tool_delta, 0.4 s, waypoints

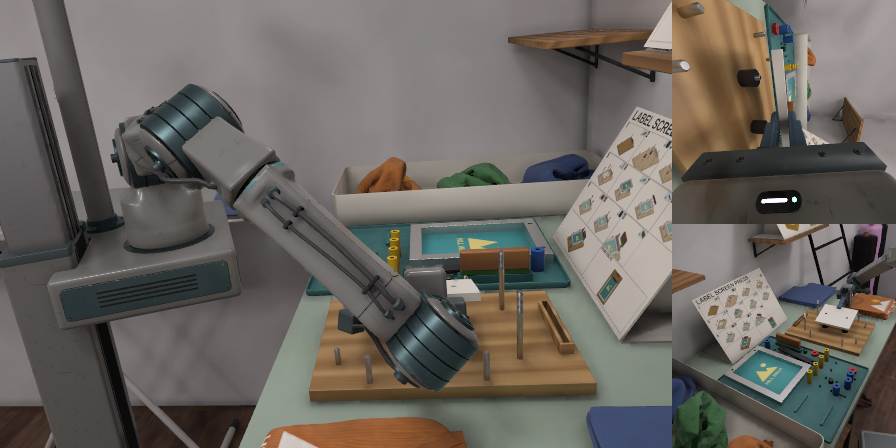R 84 351 696, 10 27 96, 2 -96 26, 11. Base. Camera 1256, -3 32 95, 99 10 0

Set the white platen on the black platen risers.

R497484502500500500489 B500500500
